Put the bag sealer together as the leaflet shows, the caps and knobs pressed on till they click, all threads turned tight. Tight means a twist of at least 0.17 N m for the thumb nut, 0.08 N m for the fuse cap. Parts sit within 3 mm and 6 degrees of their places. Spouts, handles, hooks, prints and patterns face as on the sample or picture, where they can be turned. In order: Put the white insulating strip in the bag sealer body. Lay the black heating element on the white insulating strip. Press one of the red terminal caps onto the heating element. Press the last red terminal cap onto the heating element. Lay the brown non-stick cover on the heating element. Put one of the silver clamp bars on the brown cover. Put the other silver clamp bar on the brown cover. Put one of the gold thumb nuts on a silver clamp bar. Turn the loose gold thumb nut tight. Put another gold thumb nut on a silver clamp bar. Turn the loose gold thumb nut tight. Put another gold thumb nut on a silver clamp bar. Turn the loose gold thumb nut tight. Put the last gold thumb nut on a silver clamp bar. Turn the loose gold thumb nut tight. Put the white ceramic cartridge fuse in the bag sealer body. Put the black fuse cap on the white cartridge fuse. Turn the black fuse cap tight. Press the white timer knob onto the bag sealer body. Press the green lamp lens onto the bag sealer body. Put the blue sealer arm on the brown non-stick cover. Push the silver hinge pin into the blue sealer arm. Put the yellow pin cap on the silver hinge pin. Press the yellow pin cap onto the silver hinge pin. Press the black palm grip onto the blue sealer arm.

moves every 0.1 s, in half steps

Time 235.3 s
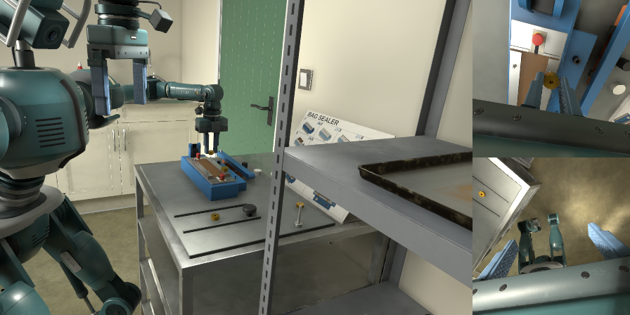C519 R453527394500600500479500402110e393485349 L483593541501600500590499543024e419543582

L501506498
L501510498
L500508500
L500506500
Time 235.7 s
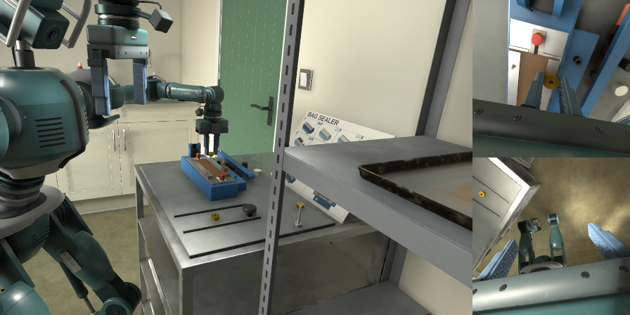C519 R453527394500600500479500402110e393485349 L483595541500600500590500543024e419543581

L500508500
L500512500
L500514500
L500508500
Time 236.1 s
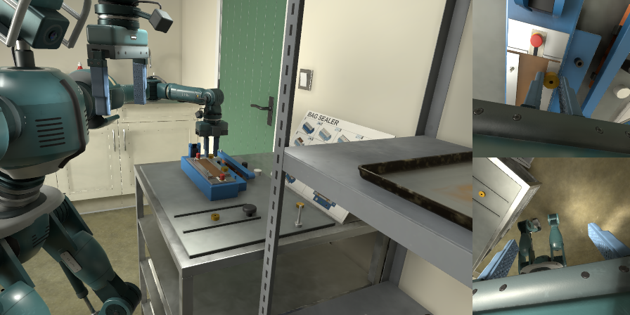C519 R453527394500600500479500402110e393485349 L483597541500600500590500543024e419543581

L500502500
hold
hold
L500502500498522499500
L500502500498548499500
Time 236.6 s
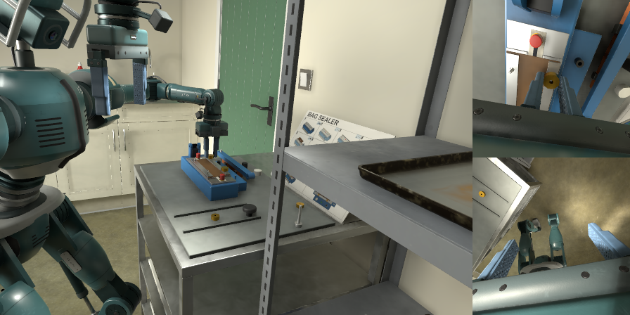C519 R453527394500600500479500402110e393485349 L483597541500600499593500537024e419543581

L500502500500576500500
L500502500500596500500
L500502500500604500500
L500502500500606500500
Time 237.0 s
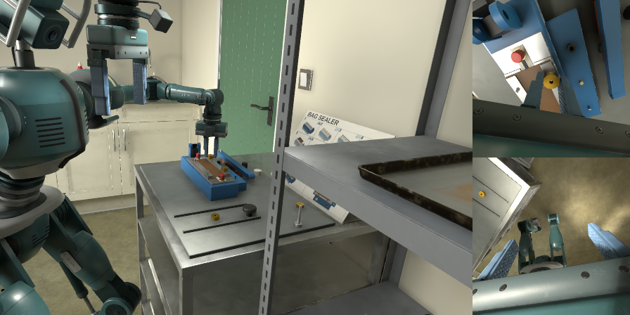C519 R453527394500600500479500402110e393485349 L483597541500600500596500473024e419543581

L500502500498606499500
L500502500498606499500
L500500500498608499500
L500500500498606499500
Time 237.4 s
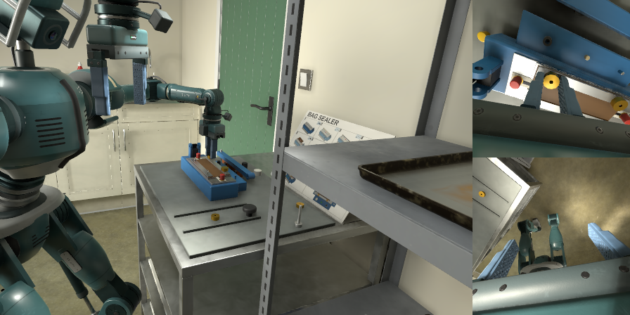C519 R453527394500600500479500402110e393485349 L483597541500600500548500412024e419543581

L500500500498606499500
L500500500498606499500
L500500500498606499500
L500500500498606499500
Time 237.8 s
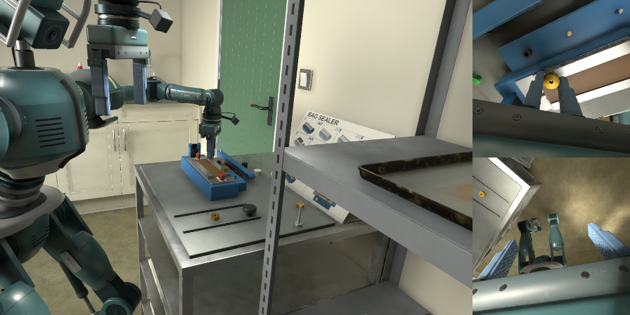C519 R453527394500600500479500402110e393485349 L483597541500600500471500404024e419543581

L500500500498608499500
L500500500498608499500
Re502500501 L501500498498608499500e500492500
L501500498500606500500
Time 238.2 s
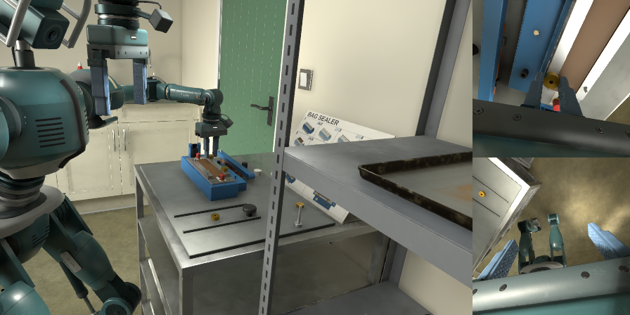C519 R453527394500600500479500402110e393485349 L483597541501600500413501451024e419543582

L501500498500612500500
L500500500500608500500
L500500500500608500500
L500500500498608499500
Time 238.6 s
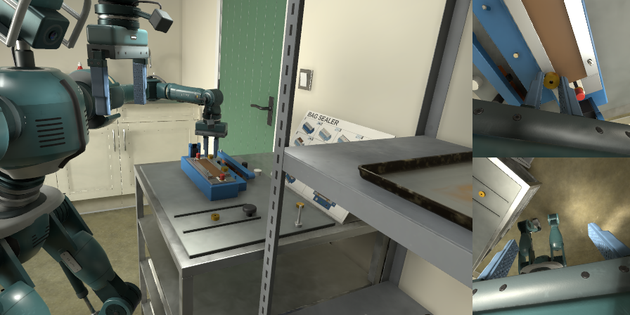C519 R453527394500600500479500402110e393486349 L483597541501600500405501531024e419543582

L501500498498606499500
L501500498500608500500
L501500498500608500500
L501500498498608499500
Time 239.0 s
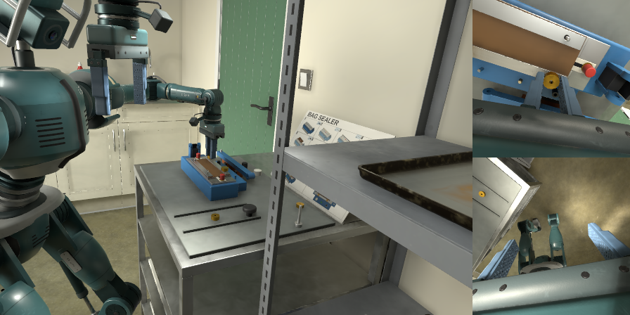C519 R453527394500600500479500402110e393486349 L483597541500600499455501590024e419543582

L500500500498606499500
L500500500498602499500
L501500498498584499500
L501498498498562499500
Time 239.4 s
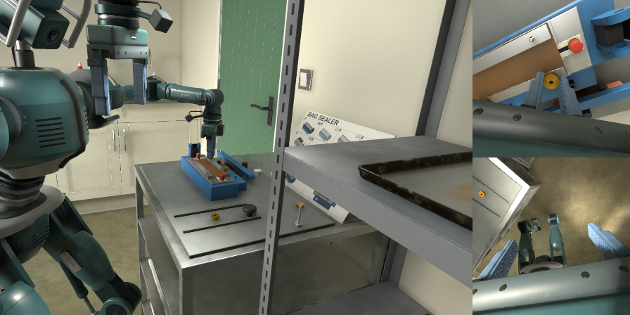C519 R453527394500600500479500402110e393486349 L483597541500600499526501597024e419543581

L501498498498534499500
L501498498498512499500
hold
hold
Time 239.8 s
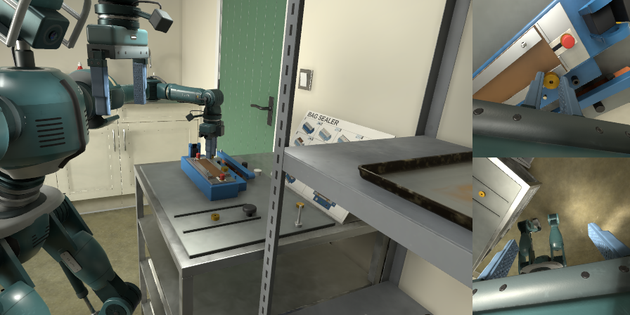C519 R453527394500600500479500402110e393486349 L483597541500600499540501591024e419543582

L500500500500476500510
L500500500500450500507
L500500500500422500500
L500500500500400500500
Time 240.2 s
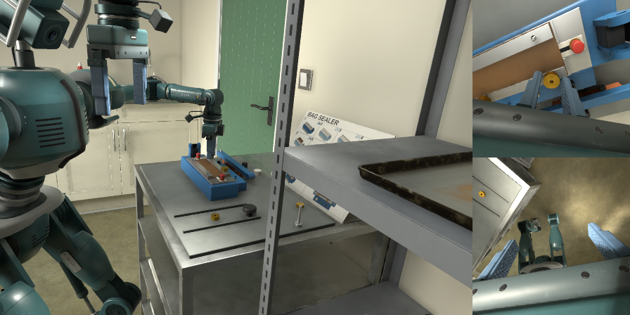C519 R453527394500600500479500402110e393485349 L483597541501600499507501600031e419543581

L500500500500390500500
L500500500500388500500
L500500500500388500500
L500500500500386500500
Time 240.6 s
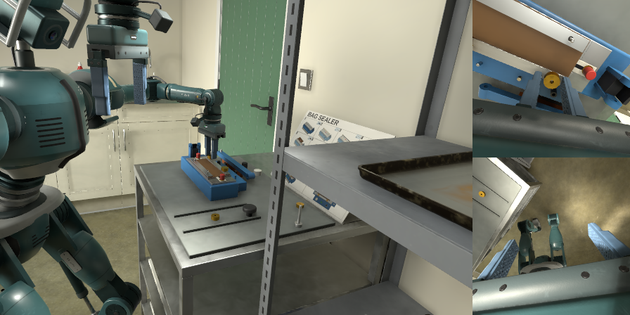C519 R453527394500600500479500402110e393486349 L483597541501600500432501573031e419543581

L500500500500388500500
L500500500500388500500
L500500500500388500500
L500500500500388500500
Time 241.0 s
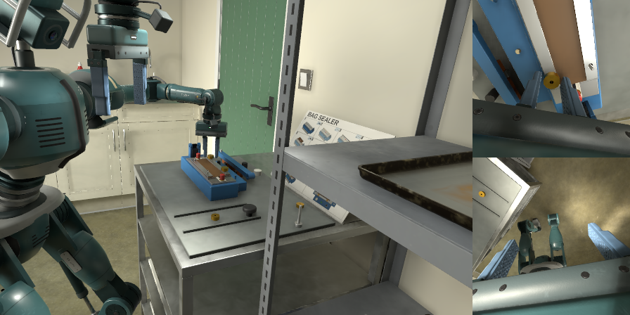C519 R453527394500600500479500402110e393486349 L483597541501600500400501499031e419543581

L500500500500386500500
L500500500500386500500
Re502500501 L500500500500388500500e500492500
L500500500500390500500
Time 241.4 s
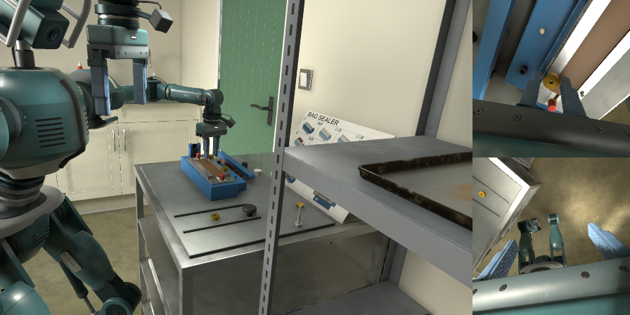C519 R453527394500600500479500402110e393486349 L483597541501600500432500426031e419543581

L500498500500382500500
L497502500499386502500
L500500500500388500500
L500500500500388500500
